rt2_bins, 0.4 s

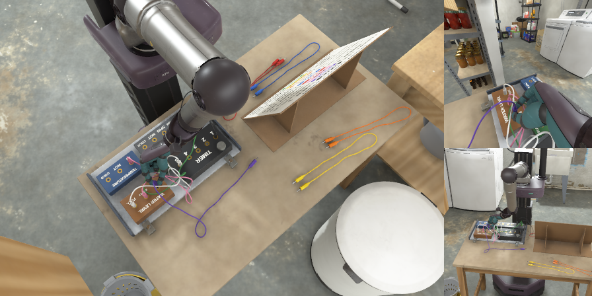R 274 -206 79, 42 -39 -81, -69 -72 -1, 0, tips 13 38 125, 16 60 126, 6 45 63, -10 43 57, -22 42 51. Base. Camera 696 -234 1149, -33 21 -92, 63 77 -5

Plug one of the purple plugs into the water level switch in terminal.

0 128 128 127 128 128 128 255 129 128 127 129 126 127 128 128 128 128 128 128 128 128 128 128 128 128
